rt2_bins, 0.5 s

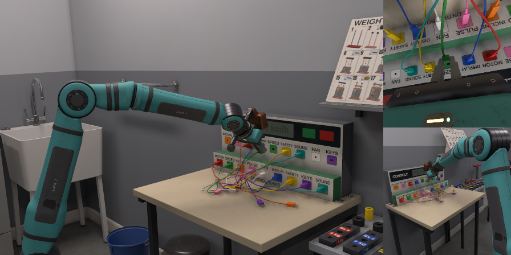R 930 -56 149, 70 23 -68, -30 95 0, 15. Camera 66 -1405 531, 38 91 -18, 92 -39 -4

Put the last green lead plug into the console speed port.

0 142 132 127 128 128 128 255
